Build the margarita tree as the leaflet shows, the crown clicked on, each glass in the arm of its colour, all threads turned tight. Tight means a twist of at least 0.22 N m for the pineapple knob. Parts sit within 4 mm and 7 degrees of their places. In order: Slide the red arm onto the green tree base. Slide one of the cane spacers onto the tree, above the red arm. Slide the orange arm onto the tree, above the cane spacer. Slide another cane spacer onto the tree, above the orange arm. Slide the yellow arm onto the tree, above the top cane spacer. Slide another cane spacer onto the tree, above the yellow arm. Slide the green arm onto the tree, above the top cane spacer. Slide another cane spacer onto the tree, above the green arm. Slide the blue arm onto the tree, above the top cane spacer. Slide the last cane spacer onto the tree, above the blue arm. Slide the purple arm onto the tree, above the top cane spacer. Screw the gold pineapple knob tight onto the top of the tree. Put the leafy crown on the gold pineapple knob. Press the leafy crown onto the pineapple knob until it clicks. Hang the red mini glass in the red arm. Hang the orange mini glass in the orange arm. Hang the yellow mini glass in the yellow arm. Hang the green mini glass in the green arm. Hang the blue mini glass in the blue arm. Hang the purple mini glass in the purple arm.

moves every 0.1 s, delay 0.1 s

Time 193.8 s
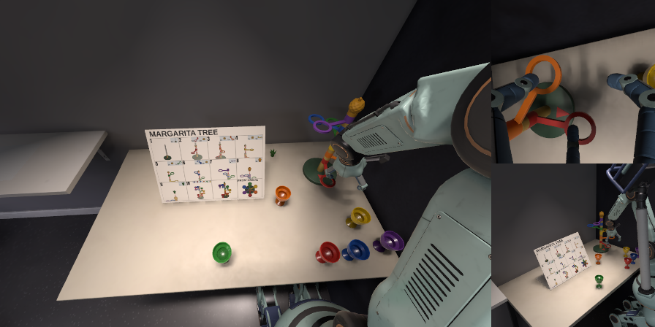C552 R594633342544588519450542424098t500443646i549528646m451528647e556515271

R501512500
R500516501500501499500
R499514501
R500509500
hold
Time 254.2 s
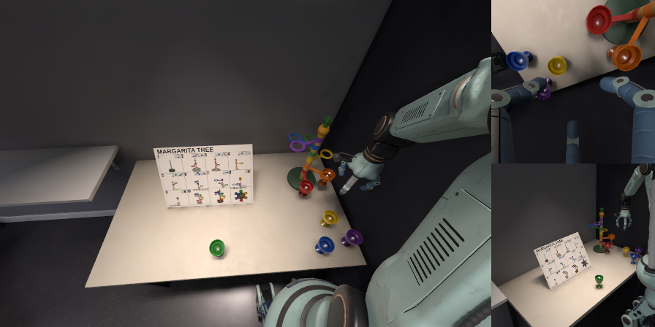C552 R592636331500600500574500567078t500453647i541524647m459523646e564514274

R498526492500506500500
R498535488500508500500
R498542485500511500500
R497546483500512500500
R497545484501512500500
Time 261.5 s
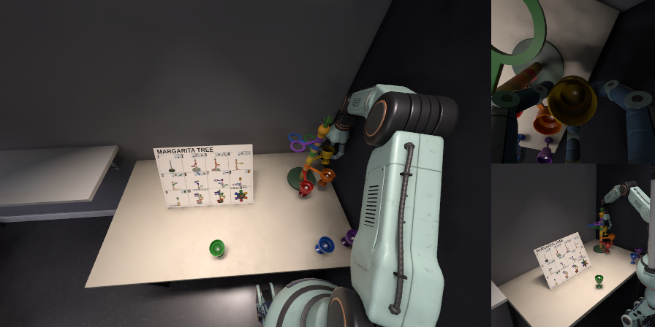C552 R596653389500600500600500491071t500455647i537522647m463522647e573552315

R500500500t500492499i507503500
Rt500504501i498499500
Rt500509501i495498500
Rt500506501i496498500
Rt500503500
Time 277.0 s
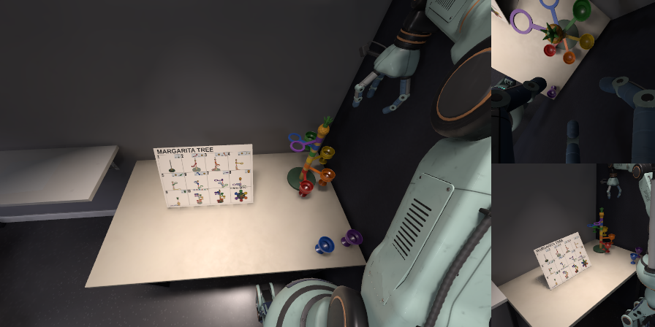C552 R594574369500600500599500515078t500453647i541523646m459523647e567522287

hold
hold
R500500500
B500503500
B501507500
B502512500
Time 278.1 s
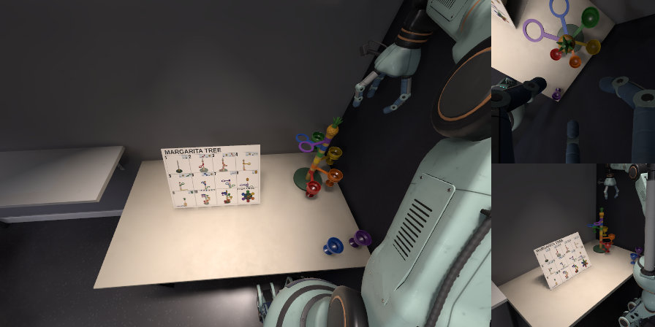C552 R594574369500600500599500515078t500453647i541523646m459523647e565522288

B505534499
B506536500
B506537500
B506537500
B506537500
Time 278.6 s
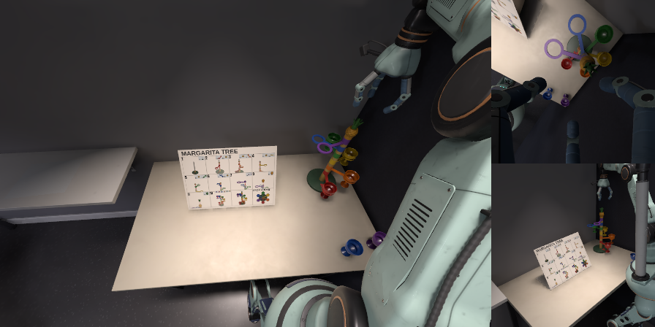C552 R594574369500600500599500515078t500453647i541523646m459523647e565522287

B506536500
B506535499
B505532499
B505529500
R502500499500499500500 B504525500
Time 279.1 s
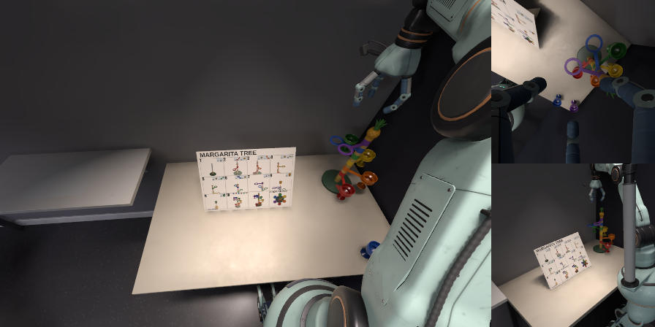C552 R594574369500600500599500515078t500453647i541523646m459523647e567522287

B503522500
B503517500
B502513500
B501508500
hold
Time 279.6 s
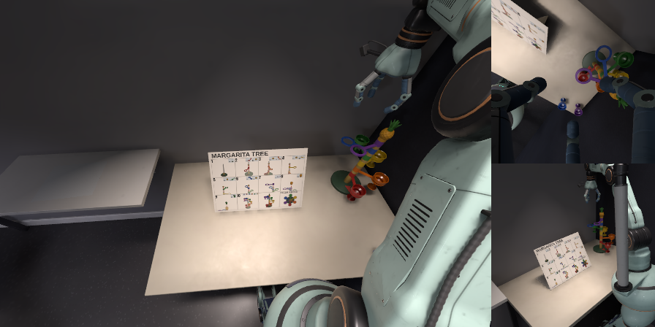C552 R594574369500600500599500516078t500453647i541523646m459523647e567522287

R501500500
hold
hold
hold
hold
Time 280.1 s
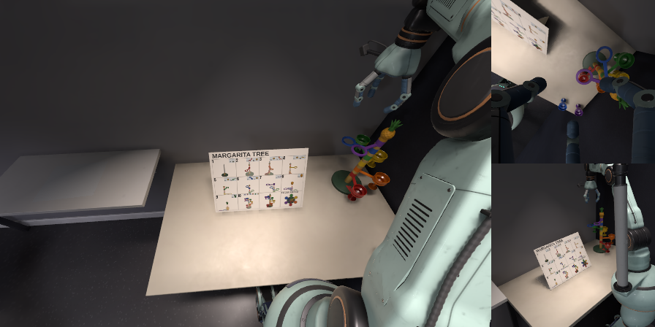C552 R594574369500600500599500516078t500453647i541523646m459523647e567522287

hold
hold
R503506495
R506514488
R510523479
R514531472
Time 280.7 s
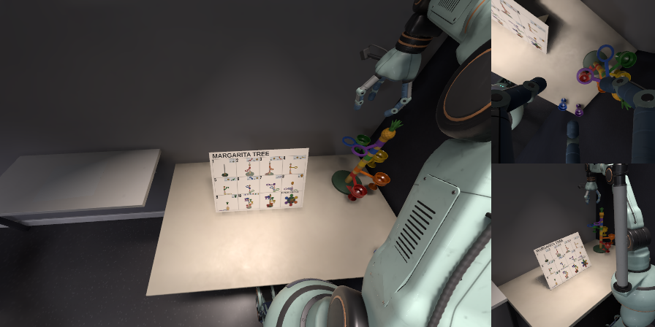C552 R597580364500600500599500516078t500453647i541523646m459523647e566519283

R516537467500499500500
R518540464
R519541463
R518542463
R518541464500499500500
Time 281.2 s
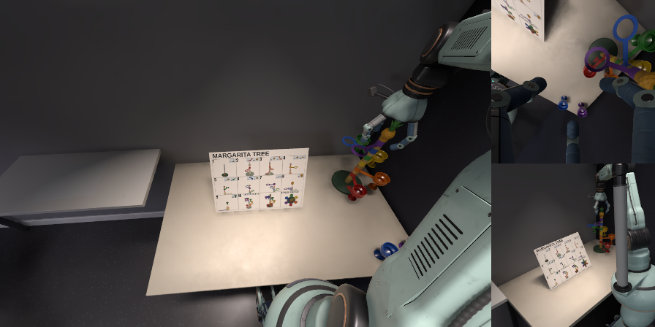C552 R606599347500600500599500517078t500453647i541523646m459523647e566514273

R518541464
R518541464
R518541464
R518541464
R518541464500499499500
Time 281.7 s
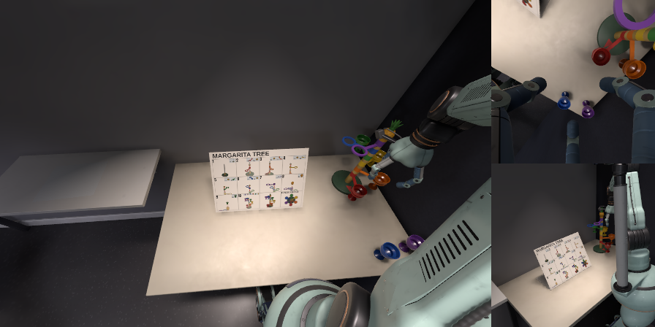C552 R616622328499600500598501518078t500453647i541523646m459523647e571514270

R518542464
R518542464500499500500
R519541464
R519541464
R518541464
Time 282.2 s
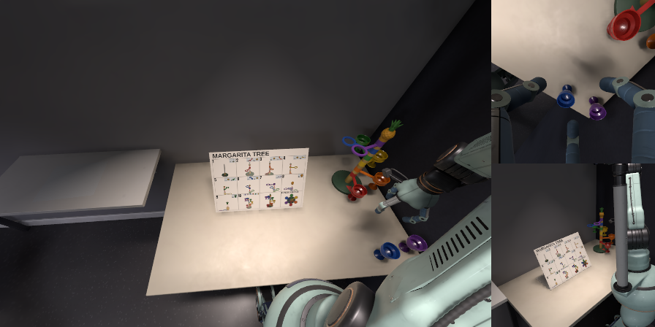C552 R626645309499600501598501519078t500453647i541523646m459523647e583518273

R518541464499499499500
R517538466
R515534470
R511526477
R507517485
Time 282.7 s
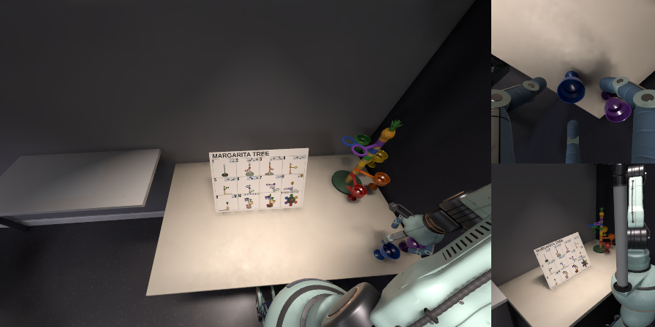C552 R636665291499600500598501520078t500453647i541523646m459523647e599527274

R504509492
hold
hold
hold
R500507500
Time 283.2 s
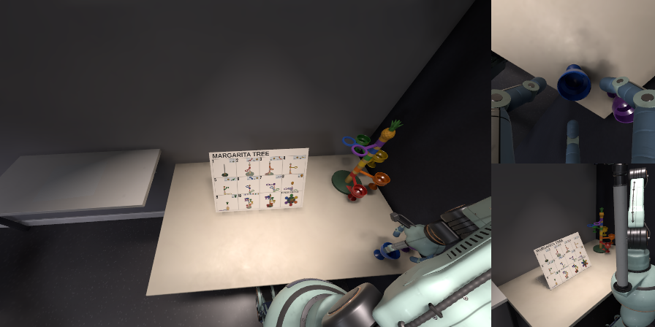C552 R637669288500600500598500520078t500453647i541523646m459523647e601528274

R501515500501499500500
R502519501
R502520500
R500520500
R500518500
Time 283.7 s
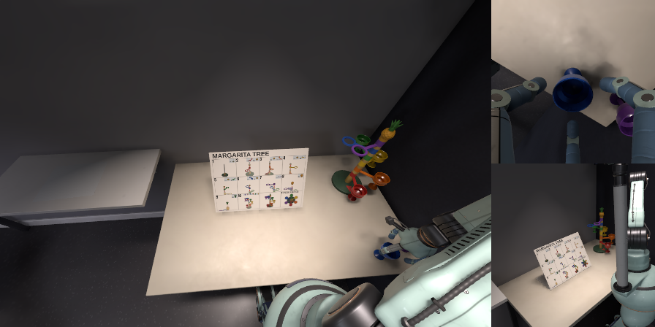C552 R638678288500600501598500521078t500453647i541523646m459523647e607535278

R500510500
hold
hold
hold
hold
Rt500513500i489494500m511494500
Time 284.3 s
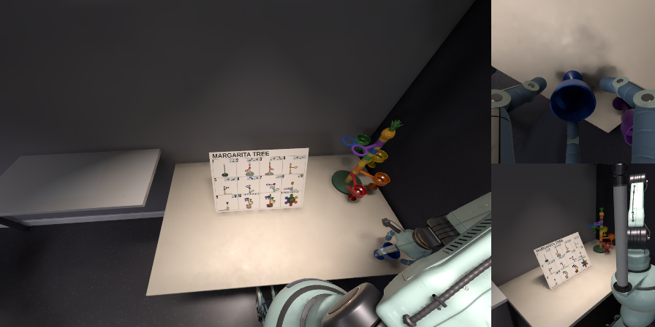C552 R638681288500600501598500521078t500453647i541523646m459523647e609537279

hold
hold
hold
Rt500502500m503498500
Rt500503499i498499500m504497499
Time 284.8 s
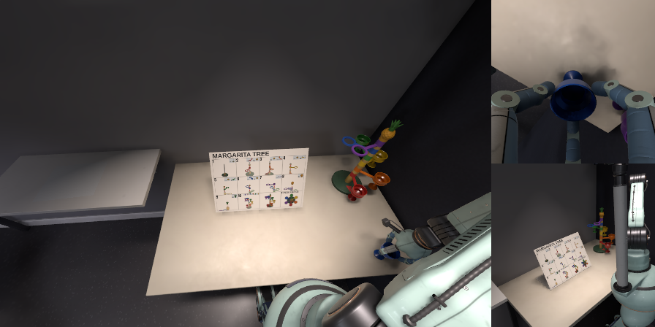C552 R638681288500600501598500521055t500465647i531518646m469518647e609537279

Rt500504499i496498500m506496499
Rt500505499i495497501m507495499
Ri494497500m507495498
Rt500505499i493496499m508494498
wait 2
R500492500
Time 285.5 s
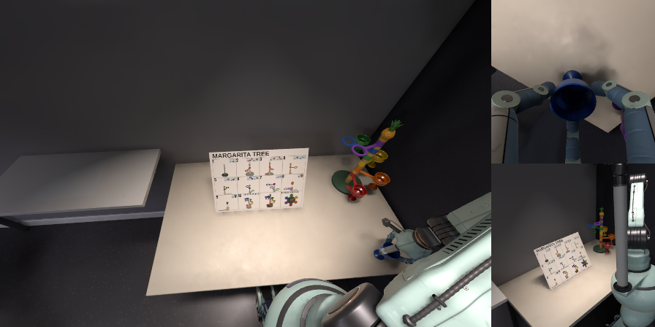C552 R638681288500600501598500521053t500466647i530517648m470517647e609537278

R499481500
R498469503500499500500
R497460507500498500500
R494453515500496500500
R491449523499494500500
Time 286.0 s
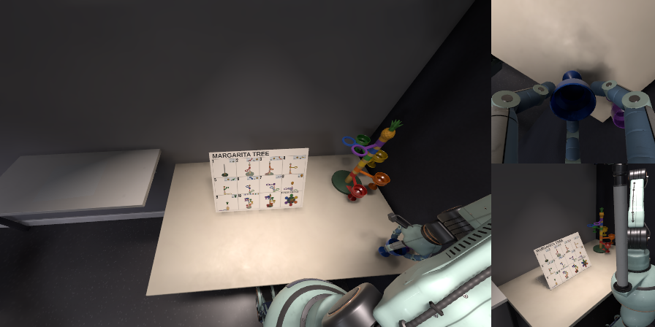C552 R636663292500600501597499524053t500465647i530517648m470517647e596525273

R488451528499493501500
R486453532500492501500
R486454535500491500500
R485455536500491500500
R485456537500492501500
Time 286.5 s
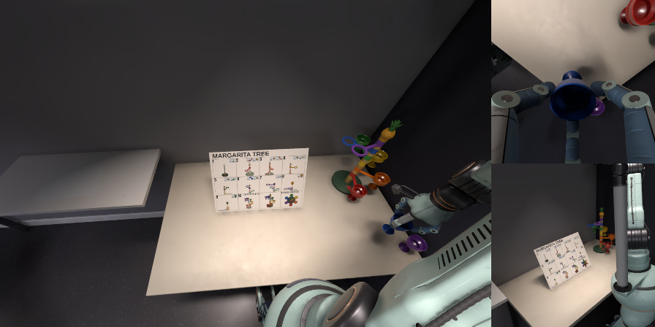C552 R629640307501600500593499537053t500465647i530517648m470517647e578515269

R485458538500492501500
R485460539500492501500
R484460540500492500500
R484462542501491500500
R484464544501491501500
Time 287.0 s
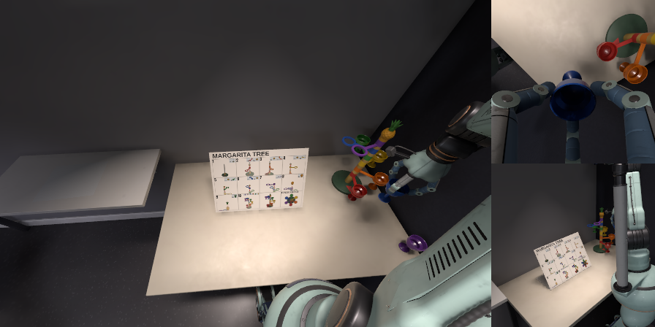C552 R620617328500600500586500551053t500465647i530517648m470517647e570513270

R485468545500491501500
R485470548500491500500
R486475550500491500500
R487479552501491500500
R489487554501490501500
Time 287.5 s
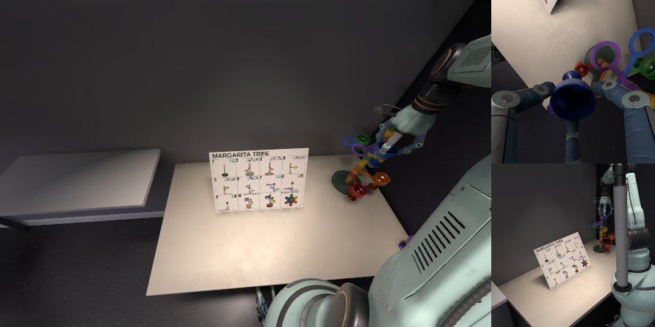C552 R612600353500600499576500565053t500465647i530517648m470517647e571519281

R491495556500490501500
R496507555500491500500
R501518552501491500500
R507527543501492500500
R512531533501494500500
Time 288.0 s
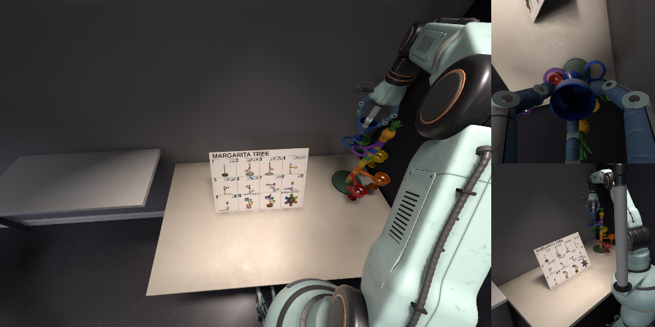C552 R608602381500600499564501577053t500465647i530517648m470517647e577538303

R512528521
R509521512501499500500
R505510505501499500500
hold
hold
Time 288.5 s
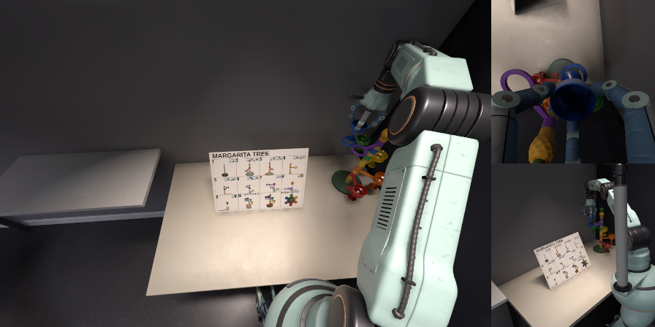C552 R613613390499600500560501580053t500465647i530517648m470517647e580547309

R500500500
R500501500500500499500
R498503500501500498500
R497506500502500497500
R498509500
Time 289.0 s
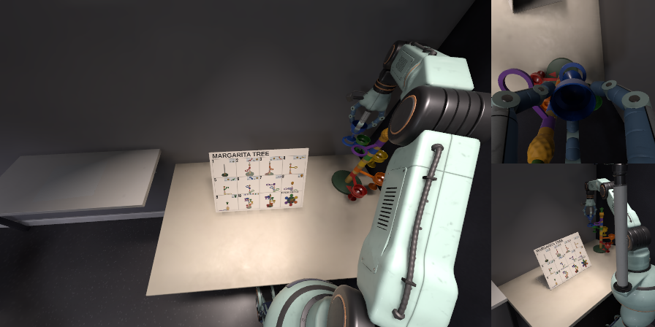C552 R612614390501600501560498580053t500465647i530517648m470517647e579545308

R499511500501500499500
R500517500
R500521500
R500523500
R499522500
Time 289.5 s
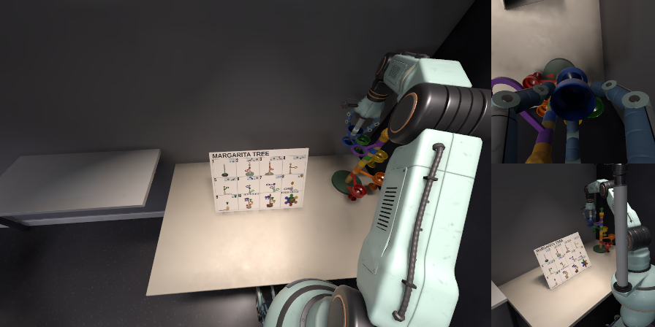C552 R612623390503600502560497580053t500465647i530517648m470517647e579546309

R499520500
R500516499
R499510499t500501500i500500499m501500499
R498505500t500499500i502501498m504499498
Rm507497497
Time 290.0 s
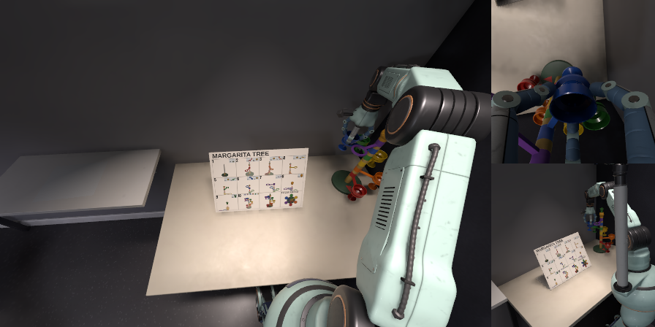C552 R612631390503600502560496580053t500467647i529517647m468519647e579547310

Rm508496498
Ri500500501m506496499
Rm503497501
Rm498501502
Rm496502501
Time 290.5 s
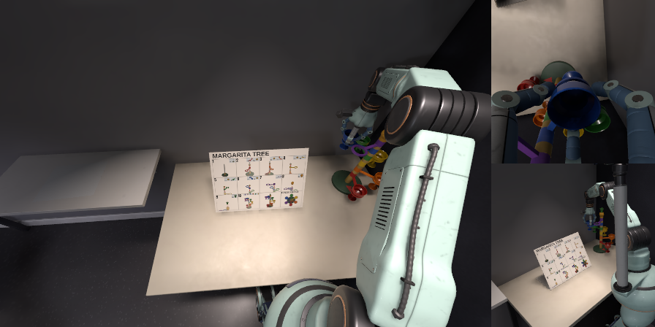C552 R612631390503600502560496580049t500466647i530518647m475514646e579547310

Rm496502501
hold
Rm498501500
hold
hold
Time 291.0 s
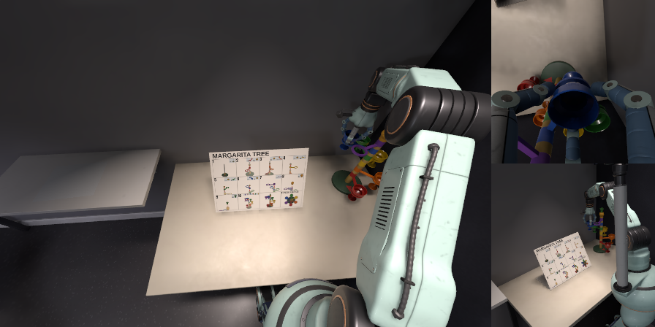C552 R612631390503600502560496580052t500466647i530517647m471517647e579547310

R502501500
R504502499
R503503499
R501504500
R500503500
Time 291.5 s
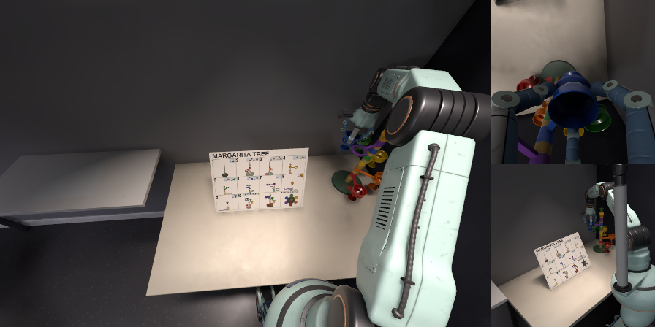C552 R613632390503600502560496580053t500466647i530517647m470517647e579548310

hold
hold
Rt500489500i511506500m489507500
Rt500488500
Rt500490500m491505500
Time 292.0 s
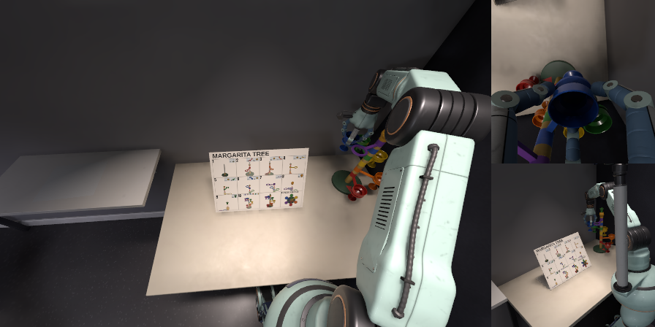C552 R613632390503600502560496580064t500460647i534520647m466520647e579548310

hold
hold
hold
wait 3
R500491500
R499480500
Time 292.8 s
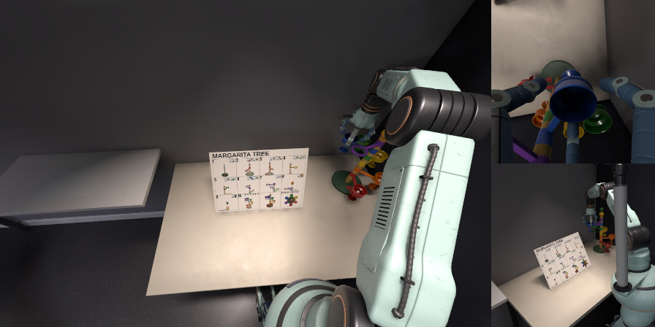C552 R613631390503600502560496580077t500453647i540523647m460523647e579547310

R493471495500501500500
R485468489499504500500
R481470478499508500500
R483476468499511501500
R496484458500514501500
